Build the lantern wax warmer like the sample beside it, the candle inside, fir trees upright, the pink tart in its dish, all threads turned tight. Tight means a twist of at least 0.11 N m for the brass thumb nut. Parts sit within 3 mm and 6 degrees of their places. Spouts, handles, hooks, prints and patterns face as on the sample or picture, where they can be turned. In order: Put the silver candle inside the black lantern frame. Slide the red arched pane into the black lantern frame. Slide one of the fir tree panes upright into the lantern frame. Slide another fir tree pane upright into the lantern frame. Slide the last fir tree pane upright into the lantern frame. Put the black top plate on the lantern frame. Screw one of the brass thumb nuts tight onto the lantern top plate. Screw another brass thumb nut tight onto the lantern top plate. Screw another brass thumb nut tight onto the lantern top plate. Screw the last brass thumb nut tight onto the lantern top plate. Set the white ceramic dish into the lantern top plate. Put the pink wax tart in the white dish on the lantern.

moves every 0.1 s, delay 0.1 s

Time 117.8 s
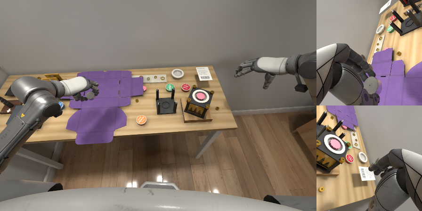C556 R600617359508597524422491561104t509490633i525612635m507613635r489613631e629609258 L425634356496595531425518437031t515474634i526427635m507426635r489454560e367613250 E503556

L553501512501507498500t500489498
L552501512501506498500t500489498
L552501512500506497500t500489498
L553502512500507498500t500489498
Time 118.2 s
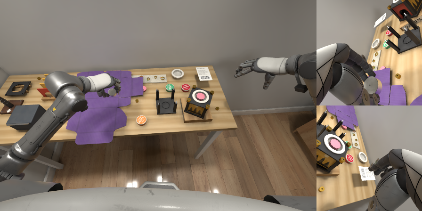C556 R600617359508597524422491561104t509490633i525612635m507613635r489613631e629610257 L451635362503595532419521445031t515474634i526427635m507426635r489454560e381623267 E503556

L553502511500508498500t500489497e532511533
L553502510499509499500t500489497e533508534
L553503510498509500500t500489498
L553504509497511501500t500489498
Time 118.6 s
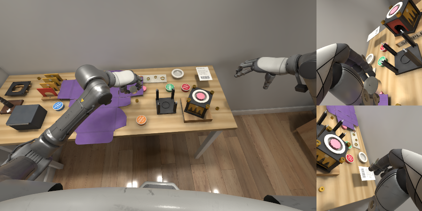C556 R600617359508597524422491561104t509490633i525612635m507613635r489613631e629609257 L472636366507595530413520455031t515474634i526427635m507426635r489454560e392626278 E503556

L553505507495513502500t500489498
L549506505493514504500t500489498
L545506502492515505500t500489498
L540506500492516506500t500489498e531483537
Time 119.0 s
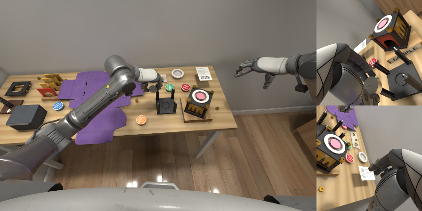C556 R600617359508597524422491561104t509490633i525612635m507613635r489613631e629609257 L495639368506598520405512471031t515474634i526427635m507426635r489454560e405623296 E503556

L535506500492515506500t500489498
L527505499494512505500t500489498
L519503499495508503500t500489498
L509501499497504501500t500489498
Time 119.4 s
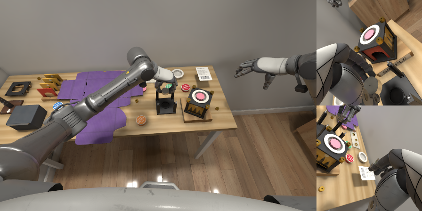C556 R599617359508597524422491561104t509490633i525612635m507613635r489613631e628610257 L509643368500600509400501491031t515474634i526427635m507426635r489454560e418616309 E503556

Lt500489497
Lt501489497
L498498499501500500500t501489498
Lt500489498
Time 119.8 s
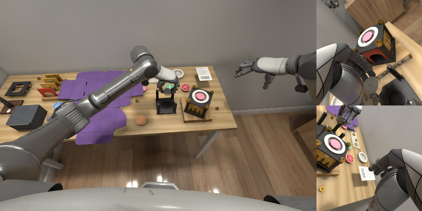C556 R599617359508597524422491561104t509490633i525612635m507613635r489613631e629610257 L511643368500600507400500493031t515474634i526427635m507426635r489454560e421614312 E503556

L499501499500500500500t500489498
L497511499499500500500t501489498
L495522499t501489498
L496531499t501489498
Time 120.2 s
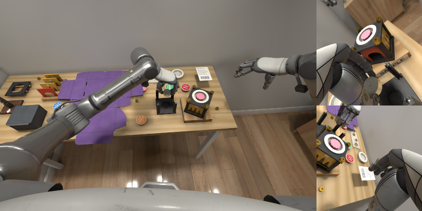C556 R599617359508597524422491561104t509490633i525612635m507613635r489613631e629610257 L510646368499600506400500493031t515474634i526427635m507426635r489454560e420615311 E503556

L498537499t501489498
L499537499t501489498
L499533499t501489498
L499524499t501489498
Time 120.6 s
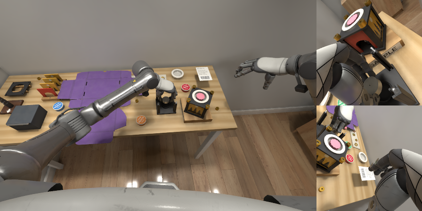C556 R599617359508597524422491561104t509490633i525612635m507613635r489613631e629610257 L510662368499600506400500493031t515474634i526427635m507426635r489454560e421619307 E503556

L499517498t501489498
L499511499t501489498
L499508499t501489498
L499505499t501489498
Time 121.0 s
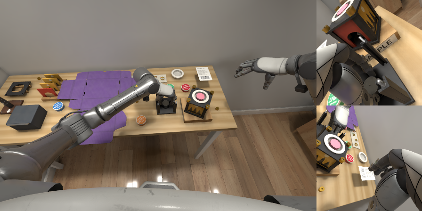C556 R599617359508597524422491561104t509490633i525612635m507613635r489613631e629610257 L510670368499600506400500493031t515474634i526427635m507426635r489454560e422621305 E503556

Lt501489498
Lt501488498
Lt501488497
Lt501491498i499503499m500504499
Lt500497500i500501500m500501500
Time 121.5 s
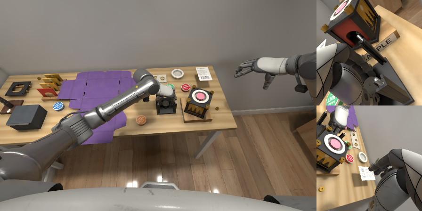C556 R599617359508597524422491561104t509490633i525612635m507613635r489613631e629610257 L510670368500600507400500493031t514474634i526427635m507426635r489454560e423622305 E503556

Lt500501500i500499500m500499500
hold
Li500498500m500498500
Lt500500499
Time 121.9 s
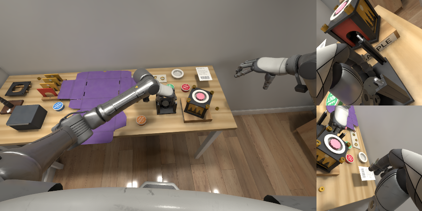C556 R599617359508597524422491561104t509490633i525612635m507613635r489613631e629610257 L510670368500600507400500493034t514477634i526427635m507425635r489454560e423622305 E503556

Lt500502500i500495501m500496501
Lt499505500i500492501m500493501r500501503
Lt499504500i500491501m500492501r500501506
Lt500502500i500495500m500491501
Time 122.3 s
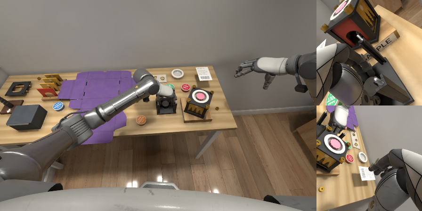C556 R599617359508597524422491561104t509490633i525612635m507613635r489613631e629610257 L510671368500600507400500493041t514479634i526421636m507422635r489454562e423622305 E503556

Li500499500m500497500r500501506
Lt500499500m500501500r500501505
Lr500502504
Lm500502500r500501503
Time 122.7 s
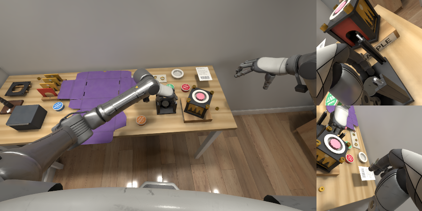C556 R599617359508597524422491561104t509490633i525612635m507613635r489613631e629610257 L510671368499600506400500493046t514480634i526418636m507417635r489456569e423622304 E503556

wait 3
L498499500
hold
L498499499
hold
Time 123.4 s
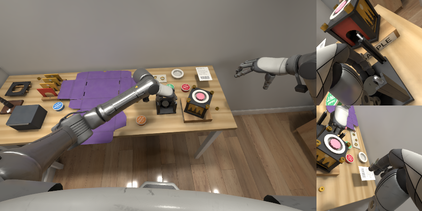C556 R599617359508597524422491561104t509490633i525612635m507613635r489613631e629610257 L510671368499600506400500493045t514480634i526418636m507419635r489456571e423622304 E503556

hold
hold
L498489499t501497500i500504500m500503500
L497478499i500502500m500502500
L490475497t500492499i499504499m500504499r500500498
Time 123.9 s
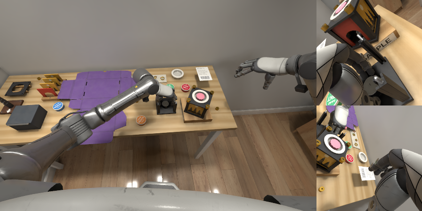C556 R599617359508597524422491561104t509490633i525612635m507613635r489613631e629610257 L509669368499600507400500493044t514479634i526419636m507419635r489456571e422621305 E503556

L483477494t500499500i500501500m500502500r501500500
L478481491t500498500i500502500r501500500
L477486489t500496500i500504500m500503500r500500499
L484492485t500501500i500501500m500500501r499500501
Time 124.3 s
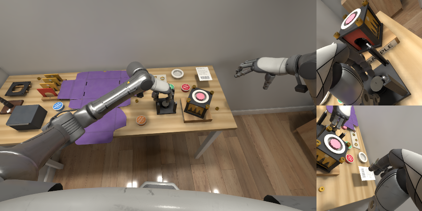C556 R599617359508597524422491561104t509490633i525612635m507613635r489613631e629610257 L503659366499600507400500493036t514475634i526422635m507422635r490457571e415619304 E503556

L494496481i500499500m500499500e494506491
L500498481r500500501e498507491
L501500483e499505493
L500500490e500502497
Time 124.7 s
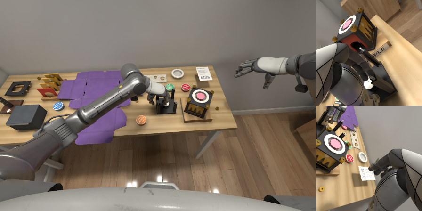C556 R600617359508597524422491561104t509490633i525612635m507613635r489613631e629609257 L499657359499600507400500493037t514476634i526423635m507422635r489457572e410621300 E503556

hold
L499499499
hold
Lt500499500i500501500m500501500
Lt501496500i500505500m500505500
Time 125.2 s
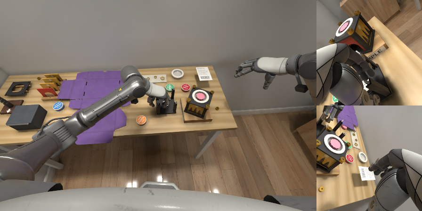C556 R599617359508597524422491561104t509490633i525612635m507613635r489613631e629609257 L500657356499600507400500493037t514476634i526423635m507422635r489456571e409622299 E503556

hold
Lt501496500i500505500m500505500
Lt500497500i500505500m500505500
Lt500497500i500505500m500505500
